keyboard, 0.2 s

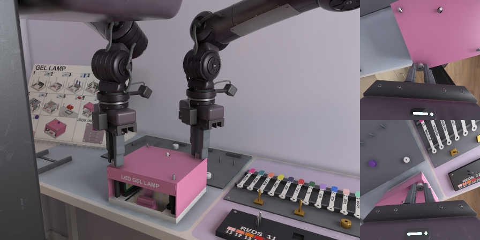R 49 271 694, 0 100 0, 60 0 -80, 19. L -143 271 648, -1 100 -1, 64 0 -76, 19. Base. Camera 375, 0 27 96, 100 -1 0

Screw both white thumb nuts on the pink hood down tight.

R> e25 x19 L> a1 e25 x19
